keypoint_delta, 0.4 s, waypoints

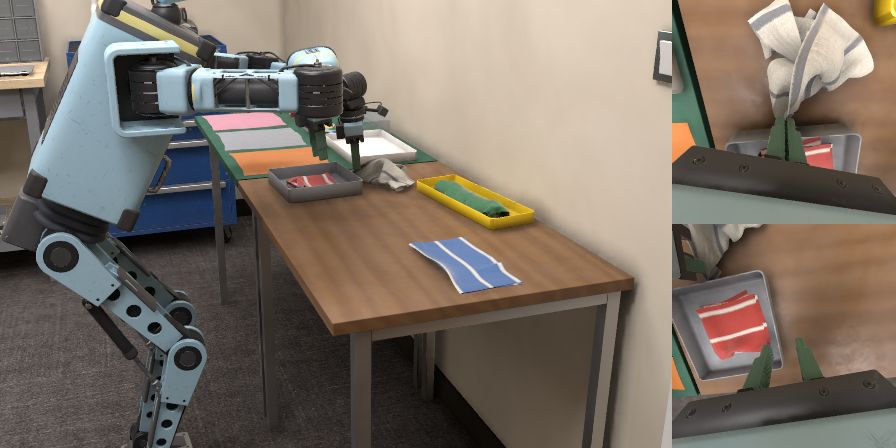R -45 474 1835, 13 99 5, 38 -1 -92, 32. L 47 549 2003, 9 100 3, 4 2 -100, 2. Base. Camera 1381, 0 34 94, 100 1 0

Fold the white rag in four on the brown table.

R500500501500500498499500498 L506448499499499503500499494 B500500500
